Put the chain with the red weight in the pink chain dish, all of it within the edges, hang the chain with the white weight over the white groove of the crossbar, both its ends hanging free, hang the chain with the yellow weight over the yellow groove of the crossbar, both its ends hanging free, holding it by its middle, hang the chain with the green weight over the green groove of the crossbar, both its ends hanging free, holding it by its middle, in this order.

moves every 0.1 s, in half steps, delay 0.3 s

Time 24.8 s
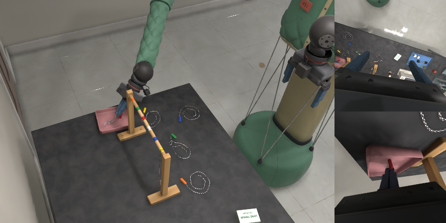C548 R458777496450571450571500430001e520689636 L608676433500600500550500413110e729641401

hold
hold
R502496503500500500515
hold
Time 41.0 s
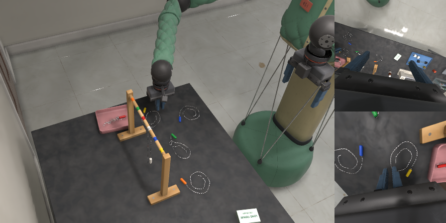C548 R504776505500600500408500461012e525712630 L608676433500600500550500413110e729641401

R501526502
R501516502
R502510503
R502506503
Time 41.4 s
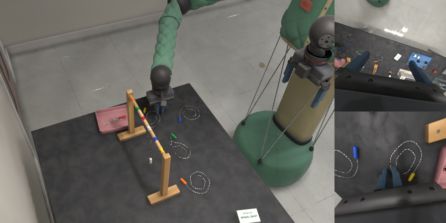C548 R503783505500600501407500462012e526715630 L608676433500600500550500413110e729641401

hold
R499500503
R499500503500500500495
hold
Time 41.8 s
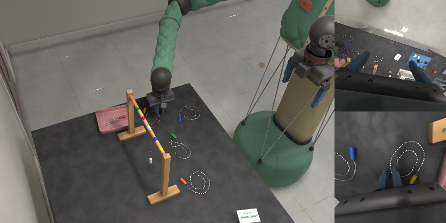C548 R504785505500600500407500462012e527716630 L608676433500600500550500413110e729641401

R501500502
hold
R501500502500500500495
hold
hold
